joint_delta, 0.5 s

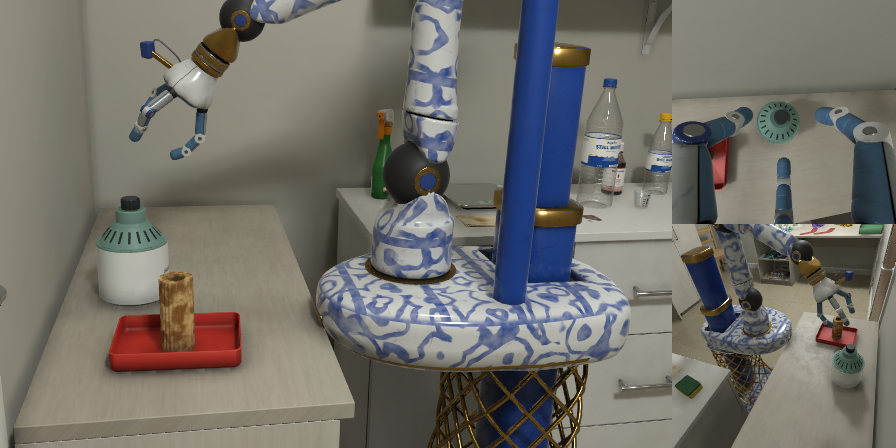R joints -5 -10 -17 122 -8 29 116, 496 -110 1073, 60 -15 -79, -48 -85 -20, 80, tips 0 -48 146, 41 24 146, -42 24 146. Torso joints 465. Camera 434 1185 1310, -19 -94 -29, -98 19 3

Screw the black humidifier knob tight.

done
